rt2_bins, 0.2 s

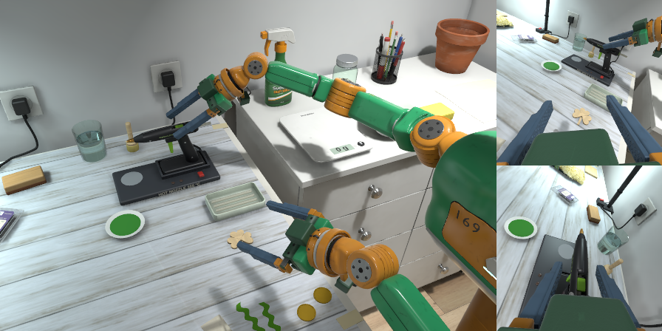R 457 -569 148, 78 -22 -58, -1 -94 34, 50. L 405 -210 135, 34 -87 -37, -82 -47 34, 80. Camera 623 260 682, -30 -72 -62, -92 39 0

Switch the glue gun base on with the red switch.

0 118 154 129 138 140 122 147 128 128 128 128 128 128 0
